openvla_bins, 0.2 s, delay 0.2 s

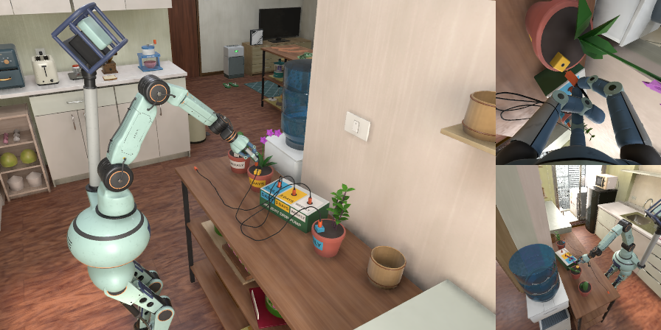R 36 -28 1777, 68 63 36, 73 -56 -39, 15, tips 0 28 100, 9 3 144, -9 3 145. Base. Camera 1017, 1 -88 -48

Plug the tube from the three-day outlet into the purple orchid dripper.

128 128 128 127 128 126 0 128 128 128 128 128 128 128 128 128 128 128 128
